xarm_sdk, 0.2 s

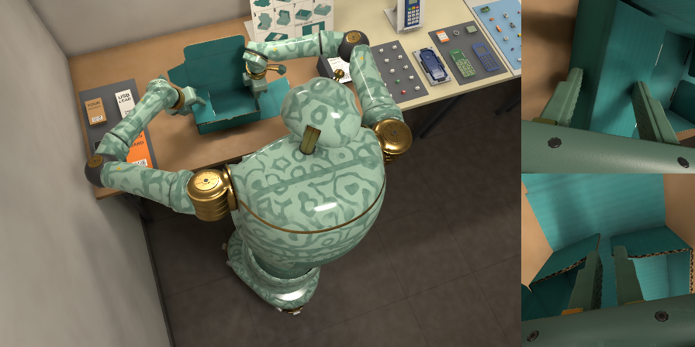R 495 -24 871, -2 -1 -100, -100 5 2, 14. L 503 196 874, 18 -47 -86, -3 -88 47, 50. Base. Camera -213 252 2046, 32 -15 -93, -32 -95 4
right.set_servo_cartesian([495.3, -24.0, 871.2, 178.7, -0.4, -92.7])
right.set_gripper_position(105)
left.set_servo_cartesian([503.4, 196.1, 873.8, 151.2, -9.9, 3.5])
left.set_gripper_position(386)
base.move(0.0, 0.0, 0.0)

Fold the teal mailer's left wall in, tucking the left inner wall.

right.set_servo_cartesian([495.7, -24.3, 859.1, 178.5, -0.5, -92.3])
right.set_gripper_position(126)
left.set_servo_cartesian([509.3, 197.0, 866.0, 158.4, -15.6, 4.4])
left.set_gripper_position(356)
